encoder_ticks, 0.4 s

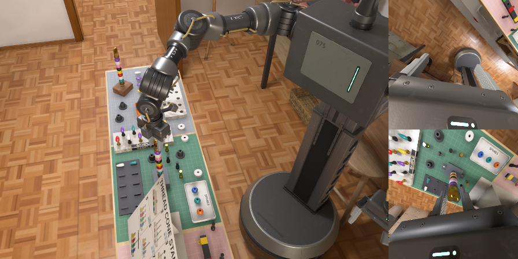R joints 99 19 -117 58 -74 19 117, 656 -279 236, 0 0 -100, -22 98 0, 31. L joints -39 135 41 107 -71 29 142, 484 402 403, 0 0 -100, 0 -100 0, 110. Torso joints 837. Camera 1032 405 1160, -42 -52 -74, -78 63 0
3174,2269,722,2706,1203,2268,3375,31,1601,3589,2512,3261,1235,2383,3659,110,837

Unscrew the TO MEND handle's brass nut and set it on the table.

3150,2272,779,2681,1163,2229,3871,31,1601,3589,2512,3261,1235,2383,3659,110,837
